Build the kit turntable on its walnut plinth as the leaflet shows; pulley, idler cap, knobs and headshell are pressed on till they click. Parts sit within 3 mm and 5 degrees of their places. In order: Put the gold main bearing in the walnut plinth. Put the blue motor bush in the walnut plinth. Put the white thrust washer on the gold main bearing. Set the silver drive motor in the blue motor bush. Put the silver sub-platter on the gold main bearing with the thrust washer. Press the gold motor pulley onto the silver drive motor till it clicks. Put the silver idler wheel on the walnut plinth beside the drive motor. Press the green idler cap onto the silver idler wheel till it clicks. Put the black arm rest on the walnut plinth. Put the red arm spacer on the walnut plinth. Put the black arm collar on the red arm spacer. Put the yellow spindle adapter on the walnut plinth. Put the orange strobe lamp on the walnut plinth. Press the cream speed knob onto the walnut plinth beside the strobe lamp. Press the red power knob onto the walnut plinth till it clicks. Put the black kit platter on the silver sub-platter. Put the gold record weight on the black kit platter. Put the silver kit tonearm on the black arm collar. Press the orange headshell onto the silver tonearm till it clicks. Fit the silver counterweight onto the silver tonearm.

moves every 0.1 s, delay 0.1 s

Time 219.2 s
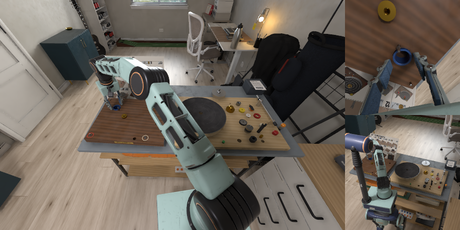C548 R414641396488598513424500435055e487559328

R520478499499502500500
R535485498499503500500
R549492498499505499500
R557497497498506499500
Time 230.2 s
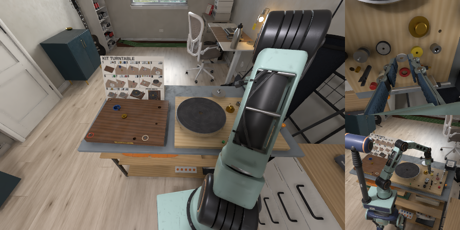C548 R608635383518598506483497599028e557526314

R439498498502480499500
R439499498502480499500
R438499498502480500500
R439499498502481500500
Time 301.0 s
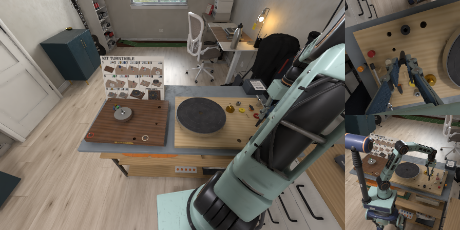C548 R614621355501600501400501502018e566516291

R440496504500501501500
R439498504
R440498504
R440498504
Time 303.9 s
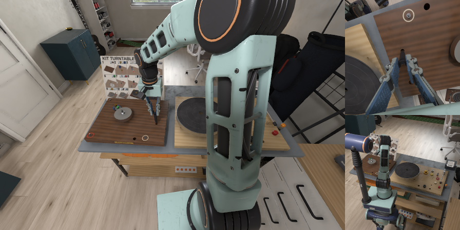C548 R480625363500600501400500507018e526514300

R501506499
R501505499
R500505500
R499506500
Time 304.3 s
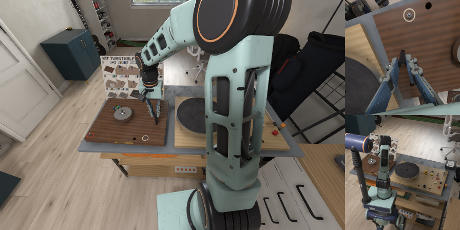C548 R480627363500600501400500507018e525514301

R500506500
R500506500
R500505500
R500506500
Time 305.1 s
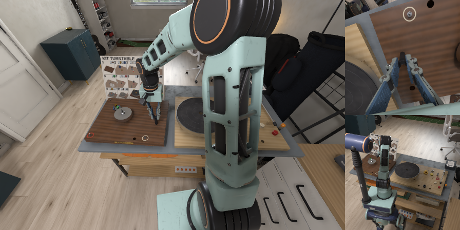C548 R480632363500600501400500507018e525516303

hold
hold
R500501500500499500515
R500501500500499500509
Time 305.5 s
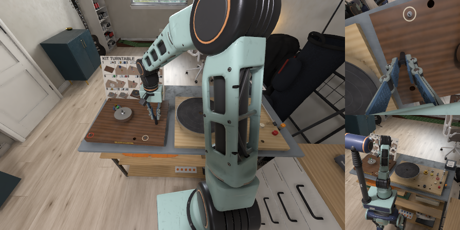C548 R480633363500600501400500507018e525516303

R500500500500500500500
R500498500
R500489500
R500479500
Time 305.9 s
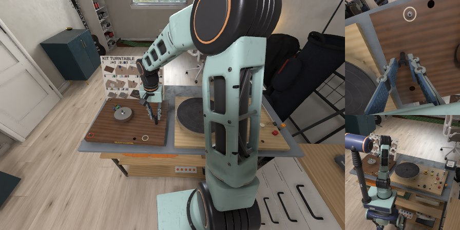C548 R480631363500600501400500507027e525515302

R501474500500501500500
R503476500500502500529
R513484502500505500500
R525492504500509500500
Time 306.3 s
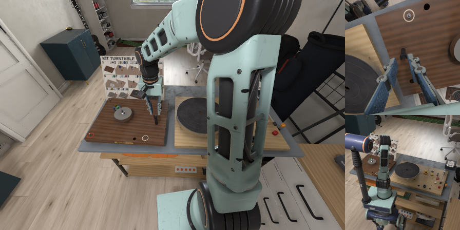C548 R481622363500600501400500509029e526513298

R541499505499514500500
R553504507499519500500
R560506508500522500500
R562507508500522499500
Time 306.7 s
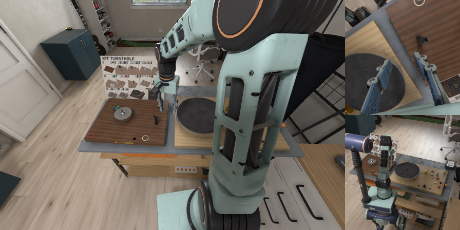C548 R501622366499600501405499532056e530511294

R562508507500522499500
R563508508500522500500
R563508508500522500500
R563508508500522499500e518504507
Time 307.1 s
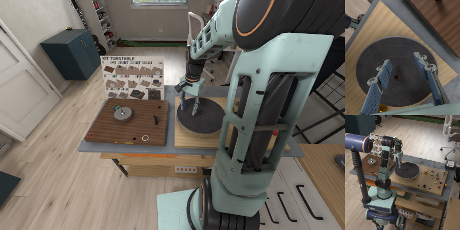C548 R528625369499600501421499562056e536510294

R562508508500522499500
R563508508500523499500
R562508508500522499500
R562508509500522499500
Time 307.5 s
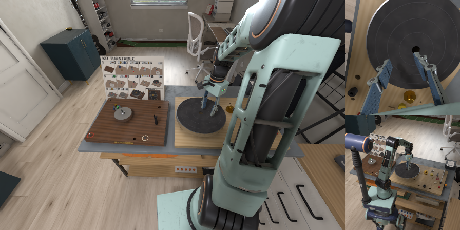C548 R559629373500600500450500586056e546514299

R563508509501523499500
R563508508501522499500
R562507507500522500500
R562508508500522500500
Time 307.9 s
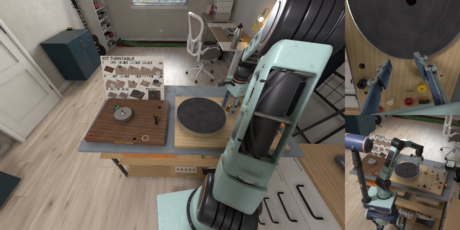C548 R583632377500600500477500597056e553518305

R562509508500522499500
R564508508501523499500e529525516
R563508509501523499500e531528515
R562509508500522499500
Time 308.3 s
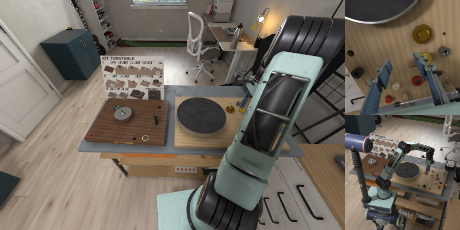C548 R610635380499600500512500599056e564528313

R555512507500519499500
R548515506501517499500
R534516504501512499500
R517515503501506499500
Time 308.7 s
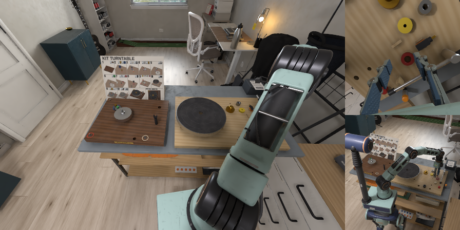C548 R633641383499600500539501592056e577543320

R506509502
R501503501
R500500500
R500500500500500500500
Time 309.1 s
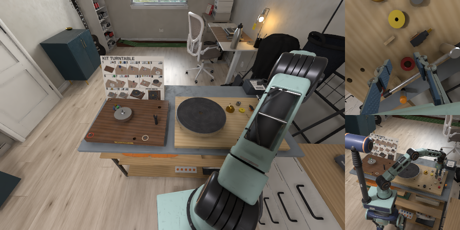C548 R636644383500600500542500591056e580548321

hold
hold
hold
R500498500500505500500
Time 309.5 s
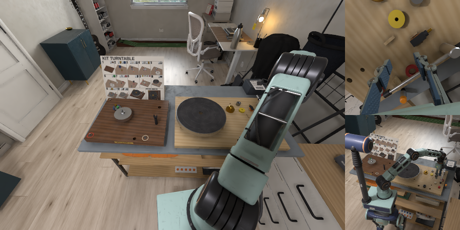C548 R636644383500600500542500591056e580548321

R500496500500510500500
R500494501500515500500
R500493501500519500500
R501492500500522500500
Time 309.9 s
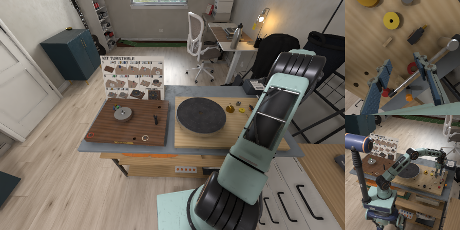C548 R636642384500600500557500582056e579547321

R502491499500524500500
R503492499500525500500
R505494500500525499500
R509496499500525499500
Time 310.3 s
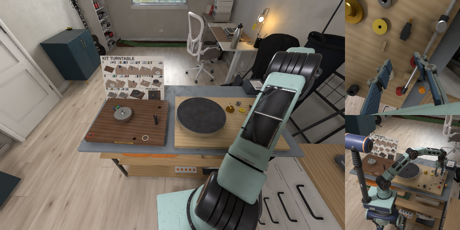C548 R637639383500600500583500556056e578547322

R513497498500524500500
R516498498500524500500
R517500498500524500500
R515501498500522500500
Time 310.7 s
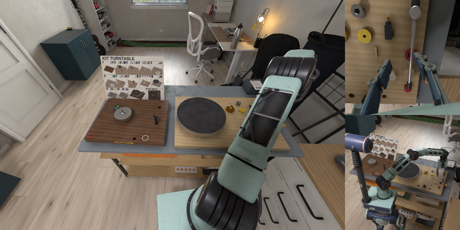C548 R643637383500600500597500522056e579550324

R512503498500518500500
R509511499500512500500
R505520499500507500500
R503527500
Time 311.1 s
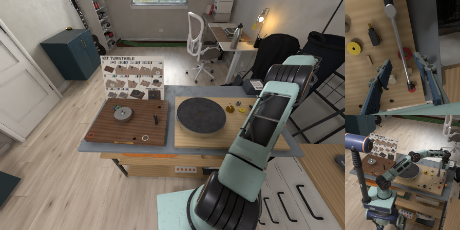C548 R648641382500600500600500499056e583556324

R500528500
R495520500
R491510500
R489502501
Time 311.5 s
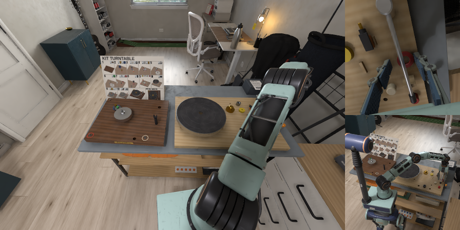C548 R646651382500600500600500497056e583559326

R489501500
R492500500
R496500500
R498500500
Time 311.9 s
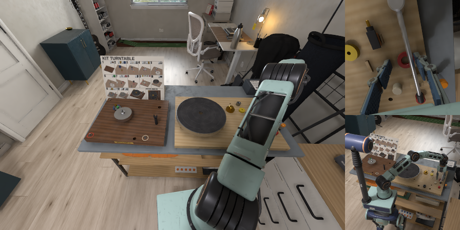C548 R643651382500600500600500498056e580556326

R499500500
hold
hold
R502493500
R504484500
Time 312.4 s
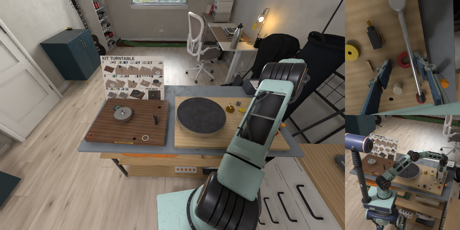C548 R642651382500600500600500498056e580555326

R504473500
R502468500500499500500
R500476500500494500500
R499490500499487499500
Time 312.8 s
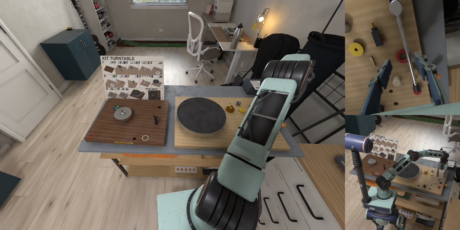C548 R644641382500600500600500498056e579553325

R499499500499482499500
R499500500498479499500
R500499499498478499500
R500500500498477499500
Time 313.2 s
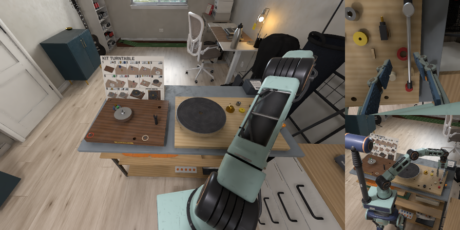C548 R643638382502600499597498523056e579551324

R500501500499476499500
R500501500499476498500
R499500500499476498500
R499499500498476499500
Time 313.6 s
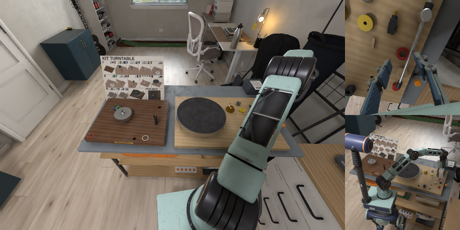C548 R643638382505600498583497555056e579550324

R500500499498477499500e502495495
R499501500498477499500
R499500500499477499500
R499500501499477498500
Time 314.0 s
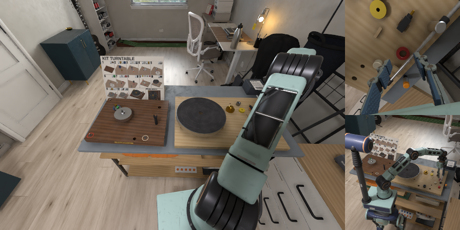C548 R643639382508600497558498581056e579548322

R500500500498476498500
R499501500498477499500
R500501500499479499500
R500500499499482499500
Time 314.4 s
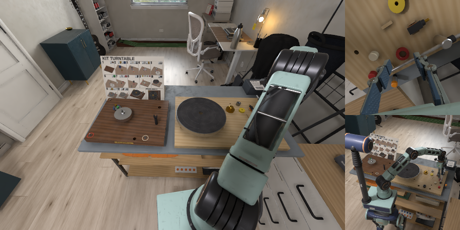C548 R643639382511599498526499597056e578545320

R499499500499486499500
R499500500499491500500
R500500500500496500500
hold
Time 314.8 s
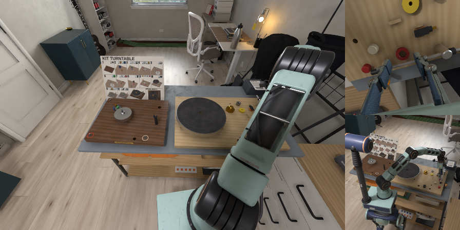C548 R642639382512599500504500600056e578544319

R500500500500500500500
hold
R500502500500500500493
R498507501
R496514501
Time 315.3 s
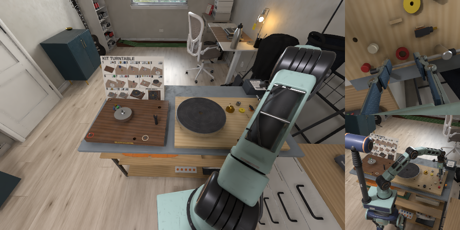C548 R643639382513599500503500600055e578544319

R498518500
R500519499
R502516500
R501513500
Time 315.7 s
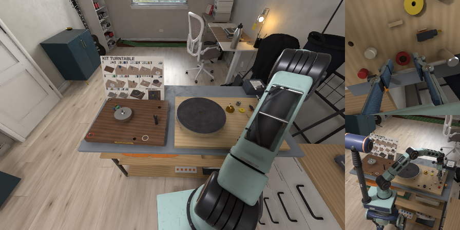C548 R642646382513599500503500600049e579546320

R501510500
R501508500
R501505500
R500502500
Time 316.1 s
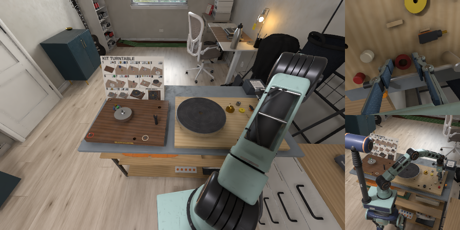C548 R642651382512599500503500600049e580548321

hold
hold
R500500500500500500480
hold
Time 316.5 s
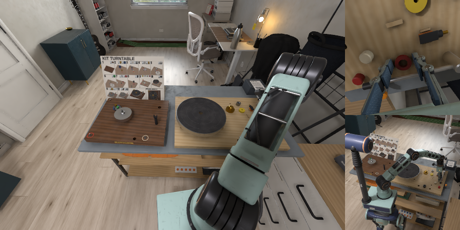C548 R642651382513599500503500600049e580548321

hold
hold
hold
hold
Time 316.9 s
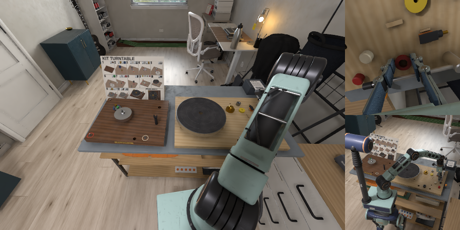C548 R642651382513599500503500600039e580548321

R493496501
R487491501
R487484501
R490481500
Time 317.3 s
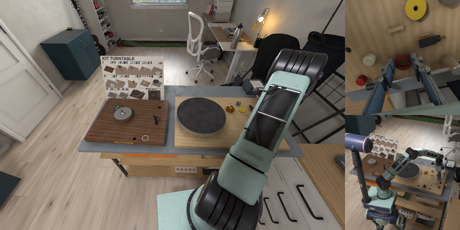C548 R639649382513599500503499600039e578546321

R492476501500499500500
R490474501500497500500
R478477502500492501500
R463483503500488501500
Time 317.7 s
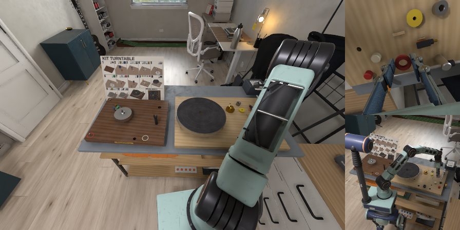C548 R634638382513599501499499600039e574539319

R450490504499484500500
R442496505499481500500e477478489
R440499506499479500500
R439499506500479500500
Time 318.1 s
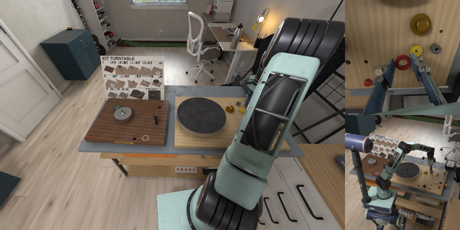C548 R612635384512599504474499597039e564529314

R438498506500479501500
R439499505499479501500
R440499505499480501500
R439499506500480501500
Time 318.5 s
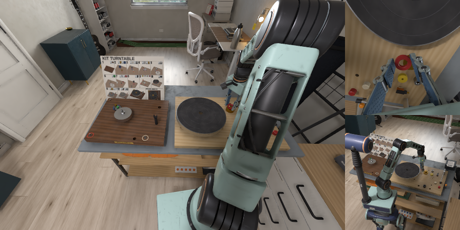C548 R582634387511599508442500581039e552521309

R439499505500479501500
R439499505500479500500
R440500505500480500500
R438499505500479501500
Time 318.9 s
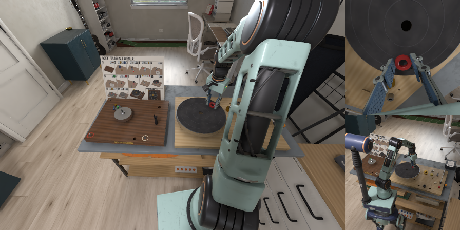C548 R559634389508599510422500563039e546519308

R439499506499479501500e489500502
R440499506499480501500e489502505
R439500506500480500500e487503506
R438499505500479500500
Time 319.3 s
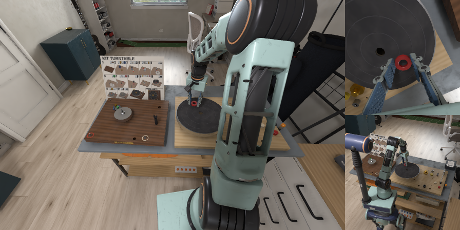C548 R529634392504599512405500532039e538519309

R439499505500479501500
R439500506500479501500
R440501505500480501500
R440502505500480501500
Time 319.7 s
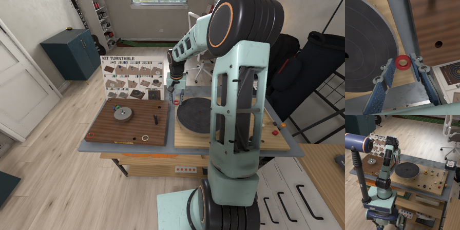C548 R505633393501599512400500504039e533521313

R449508504501482500500
R459515504501486500500
R473518503501491501500
R487518501500496501500
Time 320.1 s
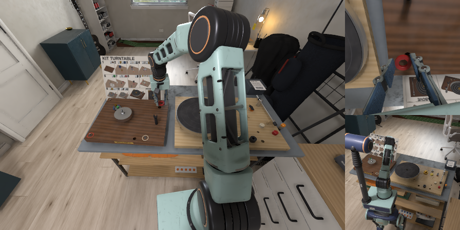C548 R485638395498599512402501480039e526527319

R497511500
hold
hold
hold
